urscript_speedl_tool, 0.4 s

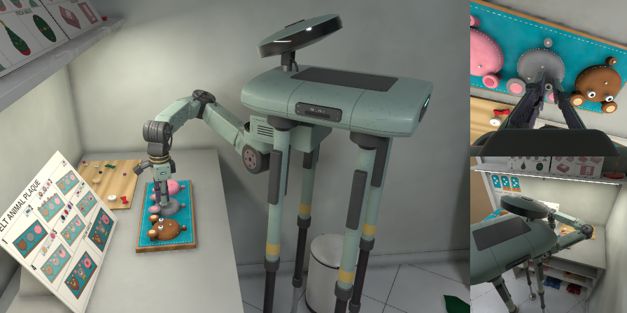R -238 682 1102, 0 100 0, 38 0 -92, 13. Base. Camera 752, 0 43 90, 100 -1 0

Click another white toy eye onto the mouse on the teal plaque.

speedl(in_tool([0.001, 0.000, 0.035, 0.00, 0.00, 0.00]), a=5)
rq_move(241)
set_base([0.000, 0.000, 0.000])
